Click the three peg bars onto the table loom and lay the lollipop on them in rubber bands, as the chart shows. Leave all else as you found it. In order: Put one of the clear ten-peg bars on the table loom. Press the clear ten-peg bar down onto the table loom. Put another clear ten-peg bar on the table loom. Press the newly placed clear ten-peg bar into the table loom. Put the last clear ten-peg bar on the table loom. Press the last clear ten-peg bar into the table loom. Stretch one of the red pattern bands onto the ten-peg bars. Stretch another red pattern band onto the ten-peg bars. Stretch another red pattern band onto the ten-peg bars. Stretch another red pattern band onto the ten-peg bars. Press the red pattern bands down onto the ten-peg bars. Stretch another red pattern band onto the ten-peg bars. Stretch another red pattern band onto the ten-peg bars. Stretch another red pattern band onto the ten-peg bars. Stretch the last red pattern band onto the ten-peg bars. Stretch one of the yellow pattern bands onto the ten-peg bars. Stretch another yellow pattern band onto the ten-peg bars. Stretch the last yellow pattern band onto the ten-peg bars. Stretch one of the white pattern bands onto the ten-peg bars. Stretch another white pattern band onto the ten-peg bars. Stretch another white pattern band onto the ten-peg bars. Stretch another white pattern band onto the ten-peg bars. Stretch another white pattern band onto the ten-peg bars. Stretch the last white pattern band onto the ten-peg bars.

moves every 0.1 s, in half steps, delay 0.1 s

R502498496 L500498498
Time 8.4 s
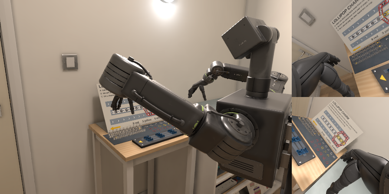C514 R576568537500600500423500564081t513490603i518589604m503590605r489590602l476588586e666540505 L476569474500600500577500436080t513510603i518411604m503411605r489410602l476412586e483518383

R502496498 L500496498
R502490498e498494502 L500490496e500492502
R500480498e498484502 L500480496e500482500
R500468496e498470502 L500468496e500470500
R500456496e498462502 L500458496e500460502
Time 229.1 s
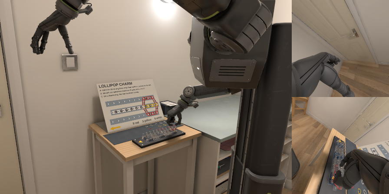C514 R539602510500600500403500475006t515526590i515553592m506537562r492534556l482533550e621532484 L429503412500600500600500492080t513510603i518411604m503411605r489410602l476412586e487451342

hold
hold
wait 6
R498498502500496500500
R490498508500490500500e490510518
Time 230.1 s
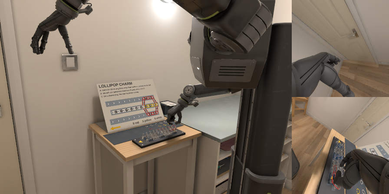C514 R539601510500600500403500475006t515526590i515553592m506537562r492534556l482533550e621531484 L429503412500600500600500492080t513510603i518411604m503411605r489410602l476412586e487451342

R480500518500480500500e477522532
R468502528498470500500e461534545
R459504537498462498500e449534569
R453504541498456498500e441526589
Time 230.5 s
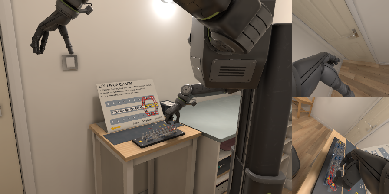C514 R536601512500600500406500466006t515526590i515553592m506537562r492534556l482533550e618534488 L429503412500600500600500492080t513510603i518411604m503411605r489410602l476412586e487451342

R451504543498454498500
R451502545498452498500e432502609
R451502545498452498500e426498605
R451502545498452498500e420494599
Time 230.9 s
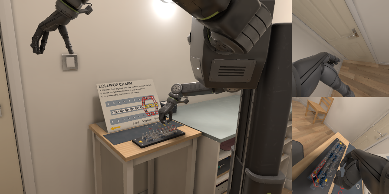C514 R528602519502600498418500443006t515526590i515553592m506537562r492534556l482533550e608538504 L429503412500600500600500492080t513510603i518411604m503411605r489410602l476412586e487451342

R449502545498454498500e415490593
R449500545498454498500e409480593
R451500543498454498500e405472589
R453502543498456498500e403468582
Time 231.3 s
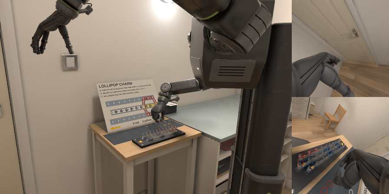C514 R519603527504600497437500422006t515526590i515553592m506537562r492534556l482533550e594536520 L429503412500600500600500492080t513510603i518411604m503411605r489410602l476412586e487451342

R457506541498460498500e405472566
R461514537498466498500e411480549
R468524530500476498500e421490533
R474534524500484500500e434498519
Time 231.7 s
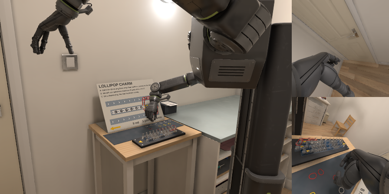C514 R511604533506600496457499409006t515526590i515553592m506537562r492534556l482533550e579532532 L429503412500600500600500492080t513510603i518411604m503411605r489410602l476412586e487451342

R484534516e450502509
R490526508e466502505
R496514502
hold
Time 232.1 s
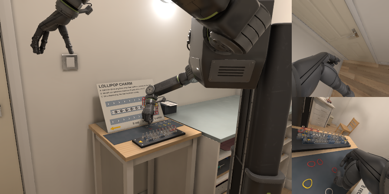C514 R508610537506600496464499407006t515526590i515553592m506537562r492534556l482533550e569532534 L429503412500600500600500492080t513510603i518411604m503411605r489410602l476412586e487451342

R502500498502500500500
hold
hold
hold
